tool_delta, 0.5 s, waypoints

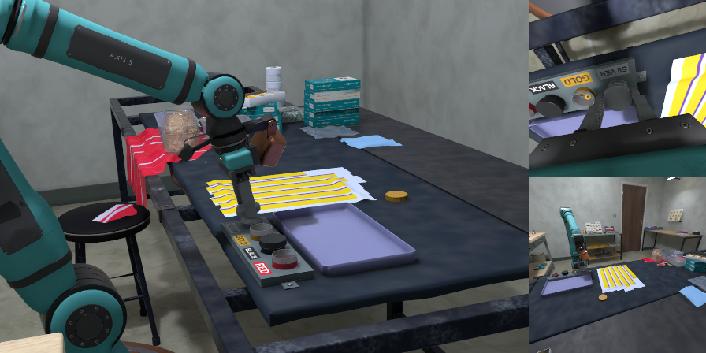R -55 406 1251, 19 98 6, -28 0 96, 46. Camera 464, -1 27 96, 100 5 0

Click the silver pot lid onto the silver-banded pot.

R500500505500500500490
